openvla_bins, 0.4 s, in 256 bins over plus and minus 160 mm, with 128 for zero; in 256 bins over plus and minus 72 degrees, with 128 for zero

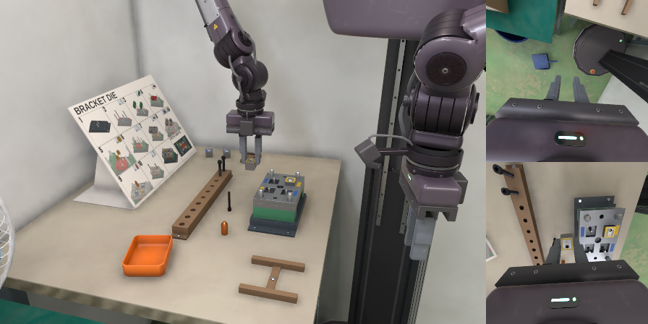R 20 -8 1031, 2 92 40, 97 8 -23, 24. L 251 120 592, 1 92 39, 14 -39 91, 24. Camera 531, -1 -92 -39

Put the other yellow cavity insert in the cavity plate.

159 150 91 128 131 129 0 128 128 128 128 128 128 56
